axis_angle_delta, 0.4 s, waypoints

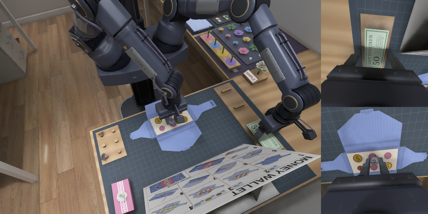R 448 -6 41, -1 0 -100, 0 -100 0, 26. L 649 303 39, 0 0 -100, -2 -100 0, 85. Base. Camera 799 -152 694, -54 16 -82, 38 92 -7

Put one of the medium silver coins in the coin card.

right position: 0.2 0.7 -1.9; rotation: 0.85 -0.50 0.15 0.4; gripper: 2.2
left position: 0.0 0.0 0.0
base: 0.0 0.0 0.0
